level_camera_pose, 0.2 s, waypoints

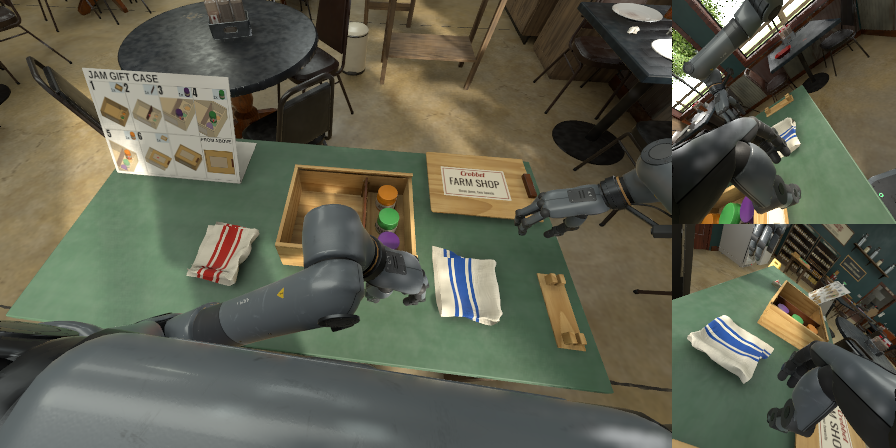R 467 536 317, 0 100 -1, -96 0 27, 40, tips 17 19 123, 26 75 124, 6 75 124, -13 40 67. L 101 480 145, -1 100 0, -100 -1 -7, 41, tips 17 -18 123, 26 -75 125, 6 -76 124, -13 -40 66. Base. Head 8 58. Camera 665, 0 85 53, 100 0 0
R617634329500600499404500527040t500500500i500500500m500500500r500500500 L525620286499600500400499493041t500500500i500500500m500500500r500500500 B500500500 E500500

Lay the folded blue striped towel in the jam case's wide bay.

R617638329500600499404500527040 L525625286499600499400499493041m500499500r500499500
